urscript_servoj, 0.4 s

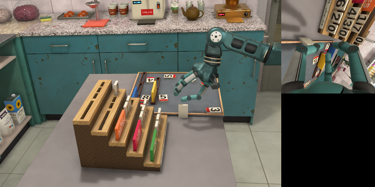R joints 1 -9 116 16 -101 -10, 431 74 109, 69 34 -64, 68 -2 73, 30, tips 0 -23 152, 20 12 153, -20 12 153. Torso joints 833. Base. Camera 179 1066 644, 34 -82 -46, -93 -35 -6
servoj([0.0248, -0.1642, 2.0282, 0.2867, -1.7671, -0.1776])
rq_move(203)
set_thumb([0.000, -0.023, 0.152])
set_index([0.020, 0.012, 0.153])
set_middle([-0.020, 0.012, 0.153])
set_torso([0.833])
set_base([0.000, 0.000, 0.0000])

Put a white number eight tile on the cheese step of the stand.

servoj([-0.0169, -0.0433, 1.9548, 0.4945, -1.9080, 0.6804])
rq_move(204)
set_thumb([0.000, -0.023, 0.153])
set_base([0.000, 0.000, 0.0003])
